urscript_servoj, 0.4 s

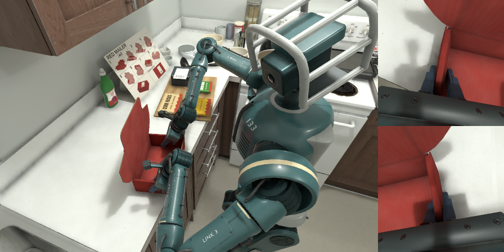R joints 103 30 -124 120 49 -60 100, 463 -97 26, 53 6 -85, 11 -99 -1, 9. L joints 58 40 -75 128 33 -97 84, 431 131 37, 54 5 -84, 10 -99 0, 22. Torso joints 444. Base. Camera 170 554 788, 19 -70 -69, -97 -23 -3
servoj([1.7982, 0.5208, -2.1708, 2.0904, 0.8558, -1.0535, 1.7451]) # right
rq_move(234) # right
servoj([1.0105, 0.6973, -1.3159, 2.2345, 0.5815, -1.6915, 1.4676]) # left
rq_move(204) # left
set_torso([0.444])
set_base([0.000, 0.000, 0.0000])

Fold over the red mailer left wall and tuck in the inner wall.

servoj([1.7814, 0.5259, -2.1799, 2.0919, 0.8127, -1.0549, 1.7703]) # right
rq_move(255) # right
servoj([1.0110, 0.7030, -1.3118, 2.2308, 0.5843, -1.6906, 1.4662]) # left
rq_move(220) # left
set_base([0.000, 0.000, 0.0001])
